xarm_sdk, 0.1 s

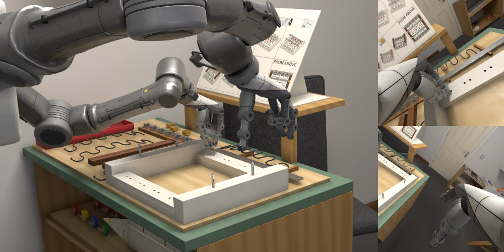R 505 -396 235, 0 0 -100, 100 -1 0, 104, tips 9 -10 133, 26 112 135, 7 113 135, -11 43 72. L 722 59 86, 3 1 -100, -100 -2 -3, 3, tips 16 -38 134, 17 -64 135, 7 -49 68, -11 -47 60. Base. Camera -300 -1278 592, 56 79 -26, 81 -59 -5
right.set_servo_cartesian([504.6, -395.7, 235.5, -180.0, 0.0, 89.6])
right.set_gripper_position(850)
right.move_thumb(8.7, -10.1, 133.0)
right.move_index(25.9, 112.2, 134.9)
right.move_middle(6.5, 112.7, 135.3)
right.move_ring(-11.0, 43.1, 71.6)
left.set_servo_cartesian([722.2, 59.3, 85.8, -178.2, 0.3, -88.8])
left.set_gripper_position(21)
left.move_thumb(16.4, -37.5, 134.2)
left.move_index(17.0, -63.9, 135.1)
left.move_middle(7.1, -48.7, 67.6)
left.move_ring(-11.2, -46.9, 60.1)
base.move(0.0, 0.0, 0.0)

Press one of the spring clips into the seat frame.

right.set_servo_cartesian([504.6, -395.8, 235.5, -180.0, 0.0, 89.6])
right.move_thumb(8.8, -9.9, 133.1)
right.move_ring(-10.8, 43.1, 72.3)
left.set_servo_cartesian([722.0, 59.5, 85.9, -178.3, 0.2, -88.8])
left.set_gripper_position(0)
left.move_thumb(17.3, -49.2, 131.1)
left.move_index(18.4, -53.2, 132.3)
left.move_middle(7.0, -48.7, 67.5)
left.move_ring(-11.2, -47.2, 59.7)
base.move(0.1, 0.0, 0.0)
